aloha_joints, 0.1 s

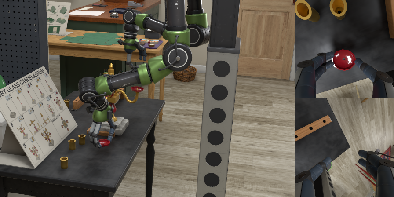R joints 20 -18 121 12 -103 97, 305 -349 961, -22 -42 -88, -35 -81 47, 65, tips 0 -42 146, 12 40 146, -12 40 147. L joints 12 -12 84 30 -100 47, 307 214 781, -1 0 -100, -49 -87 1, 48, tips 0 32 145, 12 -33 147, -12 -33 147. Torso joints 778. Base. Camera -165 1730 1491, 19 -93 -32, -98 -21 3
[0.203, -0.217, 1.474, 0.515, -1.745, 0.828, 0.38, 0.000, 0.032, 0.145, 0.012, -0.033, 0.147, -0.012, -0.033, 0.147, 0.352, -0.309, 2.108, 0.210, -1.801, 1.697, 0.51, 0.000, -0.042, 0.146, 0.012, 0.040, 0.146, -0.012, 0.040, 0.147, 0.778, 0.000, 0.000, 0.000]

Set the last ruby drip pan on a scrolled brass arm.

[0.162, -0.127, 1.513, 0.612, -1.826, 1.091, 0.26, 0.000, 0.023, 0.143, 0.012, -0.025, 0.146, -0.012, -0.024, 0.145, 0.351, -0.308, 2.107, 0.210, -1.801, 1.698, 0.52, 0.000, -0.042, 0.146, 0.012, 0.041, 0.147, -0.012, 0.041, 0.147, 0.777, 0.000, 0.000, 0.000]
